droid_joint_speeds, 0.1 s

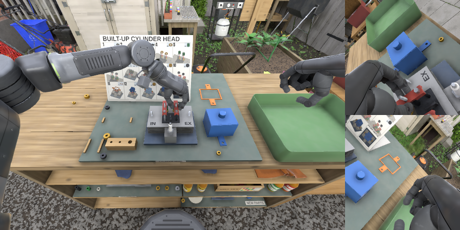R joints 139 81 -109 122 94 -77 27, 369 -328 245, 0 -1 -100, 97 26 0, 16, tips 18 25 106, 17 68 108, 6 43 74, -10 40 66, -22 39 59. L joints 101 25 -97 86 118 -55 -37, 463 -16 127, 3 -1 -100, -1 100 -1, 12, tips 15 -33 125, 24 -61 126, 7 -60 126, -10 -42 56, -22 -42 51. Torso joints 273. Base. Head 0 45. Camera 71 -3 496, 68 0 -73, 0 -100 0

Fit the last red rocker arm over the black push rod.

[0.00, 0.00, 0.00, 0.00, 0.00, 0.00, 0.00, 0.84, 0.000, 0.000, 0.000, 0.000, 0.000, 0.000, 0.000, 0.000, 0.000, 0.000, 0.000, 0.000, 0.000, 0.000, 0.000, 0.00, 0.00, 0.00, 0.00, -0.01, 0.00, 0.01, 0.85, 0.000, 0.000, 0.000, 0.000, 0.000, 0.000, 0.000, 0.000, 0.000, 0.000, 0.000, 0.000, 0.000, 0.000, 0.000, -0.002, 0.000, 0.000, 0.00, 0.00, 0.00]
